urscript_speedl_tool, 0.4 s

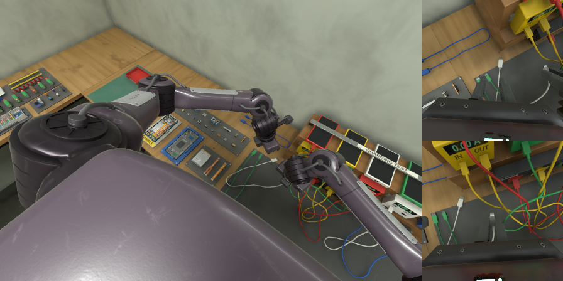R 306 679 236, 27 94 21, 61 0 -79, 11. L 235 652 363, 32 94 10, 30 0 -95, 28. Base. Camera 1586, 0 86 52, 100 0 0

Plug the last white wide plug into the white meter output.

speedl(in_tool([-0.059, 0.040, 0.089, 0.00, 0.00, 0.00]), a=5) # right
rq_move(254) # right
speedl(in_tool([0.075, 0.061, 0.108, 0.00, 0.02, 0.02]), a=5) # left
rq_move(189) # left
set_base([0.000, 0.000, 0.000])
